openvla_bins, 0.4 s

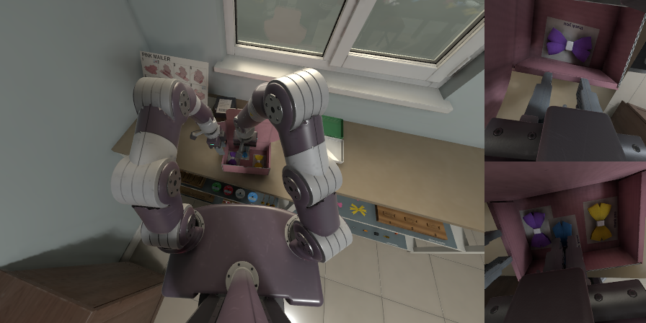R 15 -63 758, 2 32 95, 100 8 -5, 8. L -98 -62 794, 21 49 85, -8 87 -48, 36. Base. Camera 756, 0 -49 -87

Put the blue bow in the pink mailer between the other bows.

129 146 160 151 131 127 1 128 128 128 128 128 128 98 128 128 128
